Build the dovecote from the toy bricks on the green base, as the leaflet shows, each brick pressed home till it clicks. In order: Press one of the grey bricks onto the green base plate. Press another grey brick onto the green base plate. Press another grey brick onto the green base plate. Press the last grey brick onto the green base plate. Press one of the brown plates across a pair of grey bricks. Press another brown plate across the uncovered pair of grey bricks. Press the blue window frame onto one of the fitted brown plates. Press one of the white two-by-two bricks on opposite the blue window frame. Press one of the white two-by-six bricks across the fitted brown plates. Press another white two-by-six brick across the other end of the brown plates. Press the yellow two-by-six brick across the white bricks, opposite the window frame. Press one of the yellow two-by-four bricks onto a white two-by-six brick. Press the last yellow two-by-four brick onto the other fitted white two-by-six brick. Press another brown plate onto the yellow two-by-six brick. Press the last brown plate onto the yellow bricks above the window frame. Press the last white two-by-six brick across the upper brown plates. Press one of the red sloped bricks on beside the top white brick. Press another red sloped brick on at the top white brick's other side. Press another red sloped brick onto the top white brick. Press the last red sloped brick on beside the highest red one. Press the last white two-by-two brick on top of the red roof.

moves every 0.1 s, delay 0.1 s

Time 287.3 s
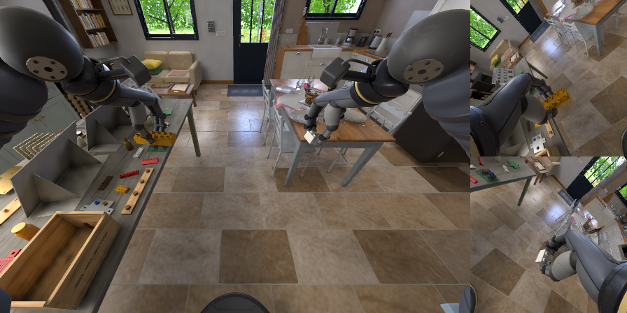C543 R551560330499600500486500599025t515526624i523567625m506567625r490543556l478542551e621554286 L450559330500600500486500401025t515474624i523433625m506433625r490457556l478458551e380552285 E500543

B569499500
B571499501
B572499501
B573499502
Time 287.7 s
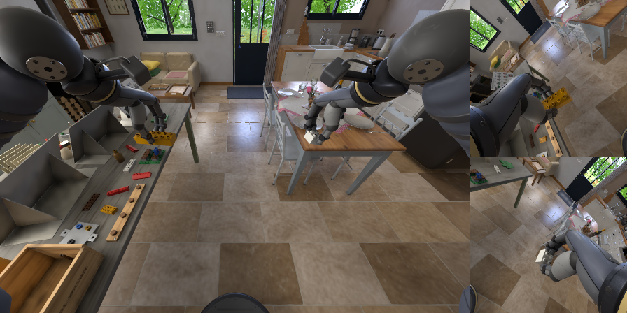C544 R551560330499600500486500599025t515526624i523567625m506567625r490543556l478542551e621554289 L450559330500600500486500401025t515474624i523433625m506433625r490457556l478458551e380552288 E500543

B574499502
B576499502
B576500502
B576500502
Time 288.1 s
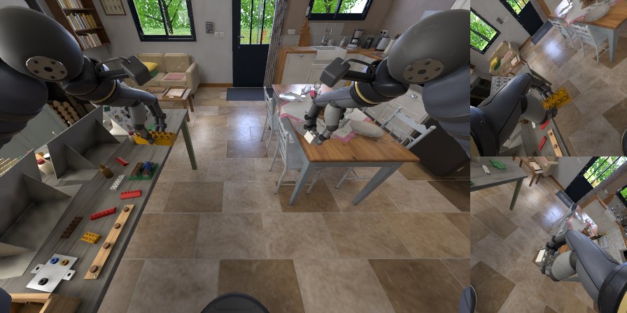C544 R551560330499600500486500599025t515526624i523567625m506567625r490543556l478542551e621554290 L450559330500600500486500401025t515474624i523433625m506433625r490457556l478458551e380552288 E500543

B575500500
B575499499
Rt503533487 B574499500
B573500501
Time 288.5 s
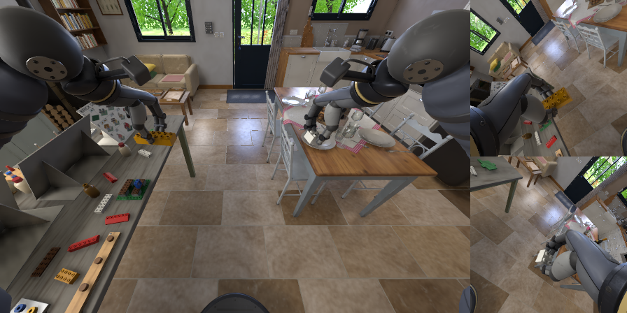C544 R551560330500600500486500599025t515526624i523567625m506567625r490543556l478542551e621554289 L450559330500600500486500401025t515474624i523433625m506433625r490457556l478458551e380552288 E500543

B571500502
B570500500
B568500500
B565500500
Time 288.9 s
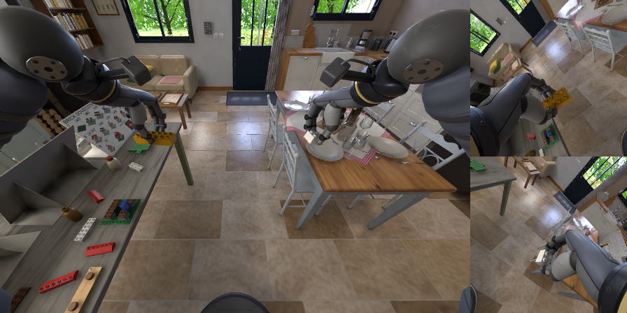C544 R551560330499600500486500599025t515526624i523567625m506567625r490543556l478542551e621554289 L450559330500600500486500401025t515474624i523433625m506433625r490457556l478458551e380552288 E500543

B562500500
B559500500
B556500500
B553500499
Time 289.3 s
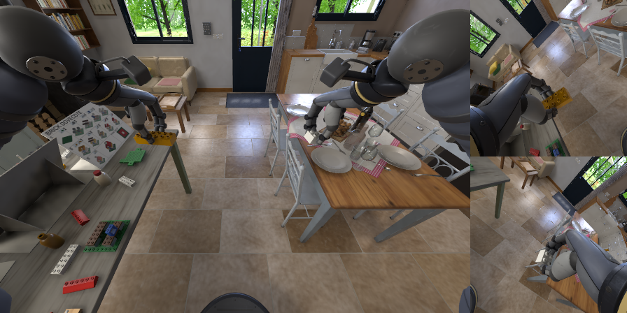C544 R551560330499600500486500599025t515526624i523567625m506567625r490543556l478542551e621554288 L450559330500600500486500401025t515474624i523433625m506433625r490457556l478458551e380552287 E500543

B550500499
B545500500
B541500500
B537500500
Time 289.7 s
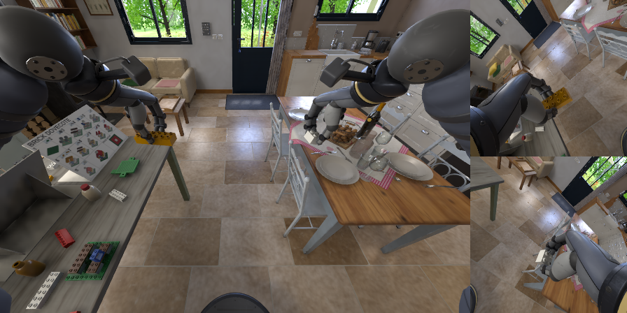C544 R551560330499600500486500599025t515526624i523567625m506567625r490543556l478542551e621554284 L450560330500600500486500401025t515474624i523433625m506433625r490457556l478458551e380552284 E500543

B533500500
B528500500
B524500500
B519500500
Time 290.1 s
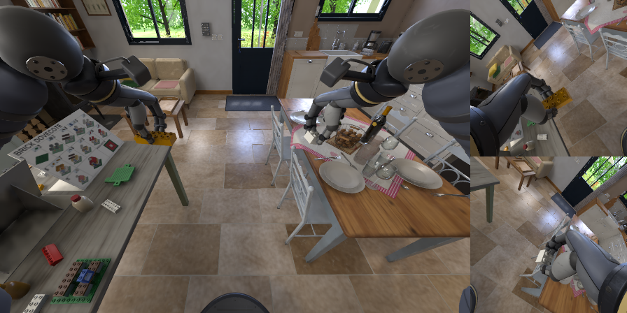C544 R551560330499600500486500599025t515526624i523567625m506567625r490543556l478542551e621554285 L450559330500600500486500401025t515474624i523433625m506433625r490457556l478458551e380552284 E500543

B514500499
B509500499
B505500499
B502500501
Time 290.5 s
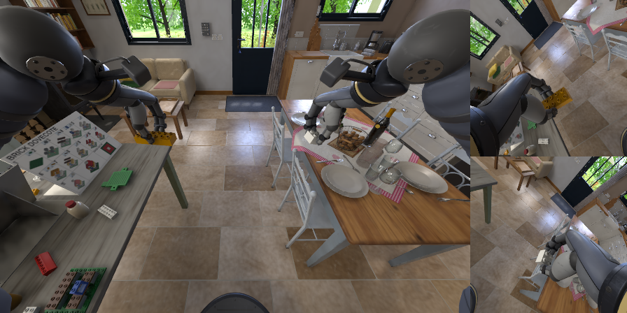C544 R551560330499600500486500599025t515526624i523567625m506567625r490543556l478542551e621554285 L450559330500600500486500401025t515474624i523433625m506433625r490457556l478458551e380552284 E500543

B501500506
B502500514
B504500522
B506500529
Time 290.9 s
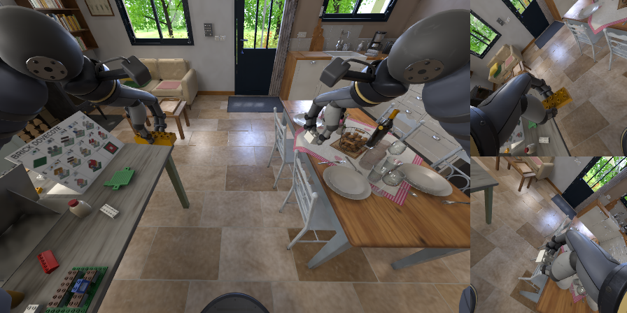C543 R551560330499600500486500599025t515526624i523567625m506567625r490543556l478542551e620554287 L449559330500600500486500401025t515474624i523433625m506433625r490457556l478458551e379552284 E500543

B507500536
R499500501 L499500500 B508500542
B510500548
B511500554
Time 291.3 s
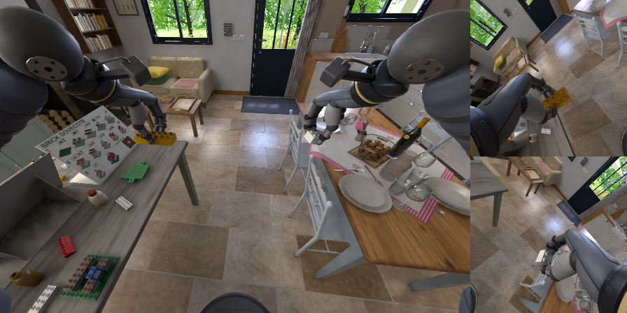C544 R551560330499600500486500599025t515527624i523567625m506567625r490543556l478542551e619554288 L449559330500600500486500401025t515474624i523433625m506433625r490457556l478458551e379552282 E500543

R499500500 L499500500 B511500560
R498500501 B512500565
L498500500 B514501569
B515501574
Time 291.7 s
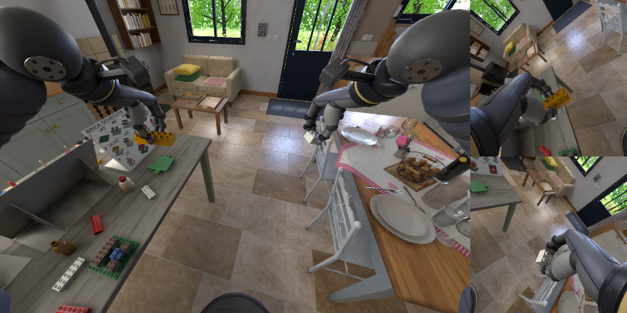C544 R551560330499600500486500599025t515526624i523567625m506567625r490543556l478542551e618554289 L449559330500600500486500401025t515474624i523433625m506433625r490457556l478458551e378552282 E500543

L499500500 B515501578
B515501581
B516501583
B517501585
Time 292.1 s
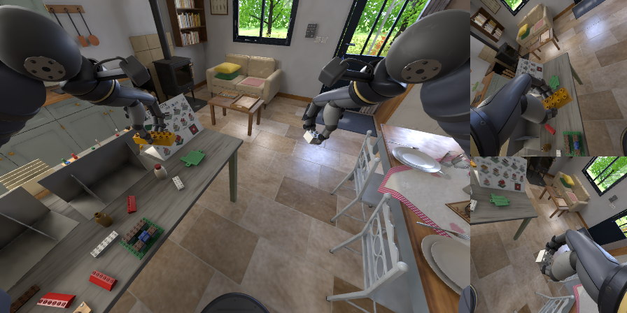C544 R551560330499600500486500599025t515527624i523567625m506567625r490543556l478542551e620554285 L449559330500600500486500401025t515474624i523433625m506433625r490457556l478458551e380552284 E500543

B517501587
R499500500 B517501588
B517501588
B517501588
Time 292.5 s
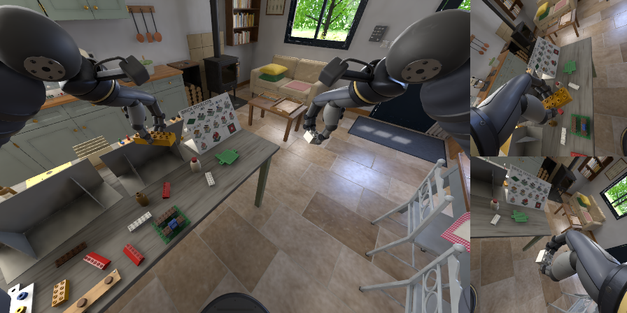C544 R551560330499600500486500599025t515526624i523567625m506567625r490543556l478542551e618554290 L449559330500600500486500401025t515474624i523433625m506433625r490457556l478458551e378552281 E500543

B517501587
B517501585
B516501583
B515501580
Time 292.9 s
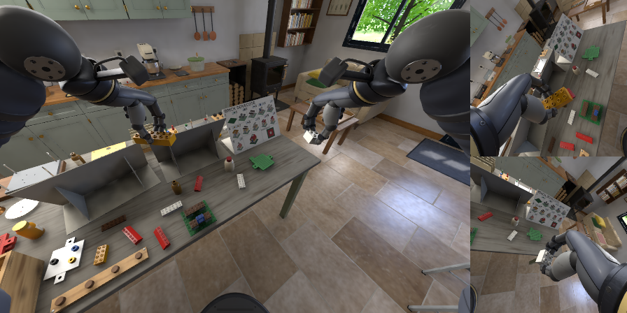C544 R551560330499600500486500599025t515527624i523567625m506567625r490543556l478542551e618554290 L449559330500600500486500401025t515474624i523433625m506433625r490457556l478458551e378552281 E500543

B515501576
B514501572
B513501568
R501500499 B512501563
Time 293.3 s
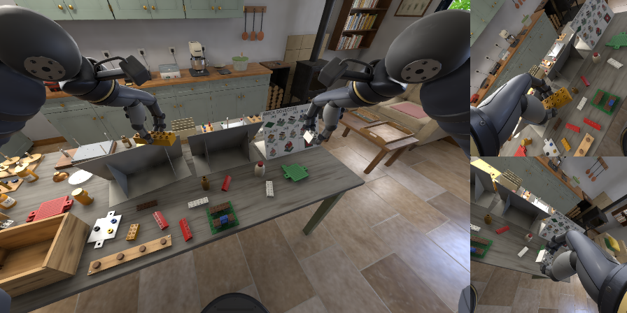C544 R551560330499600500486500599025t515526624i523567625m506567625r490543556l478542551e619554289 L449559330500600500486500401025t515474624i523433625m506433625r490457556l478458551e378552281 E500543

B512501557
B510501551
L501500500 B509501545
B508501538
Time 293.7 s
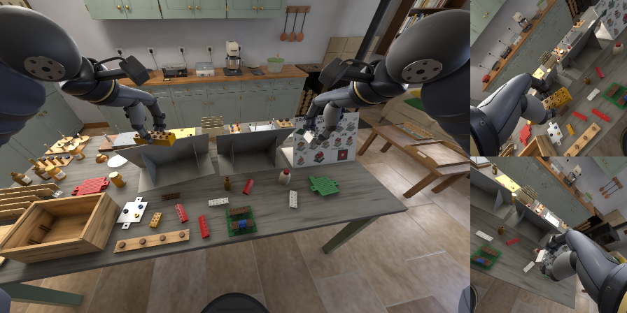C544 R551560330500600500486500599025t515526624i523567625m506567625r490543556l478542551e621554285 L449559330500600500486500401025t515474624i523433625m506433625r490457556l478458551e380552284 E500543

R501499499 B507501531
B505500524
B503500517
R502500498 L502499499 B502500511
